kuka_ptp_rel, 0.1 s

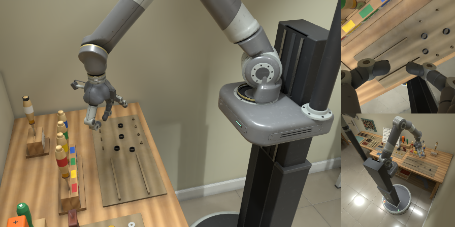R joints 26 32 9 106 -23 47 106, 566 -179 1064, 1 -4 -100, -62 -78 2, 25, tips 0 -25 157, 30 125 157, 0 23 160, -30 125 157. Torso joints 916. Base. Camera 631 819 1721, -26 -80 -54, -95 31 1

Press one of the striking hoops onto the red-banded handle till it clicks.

PTP_REL {A1 1.86, A2 0.64, A3 -0.02, A4 2.01, A5 0.57, A6 -2.87, A7 -1.88}
GRIP(24.7)
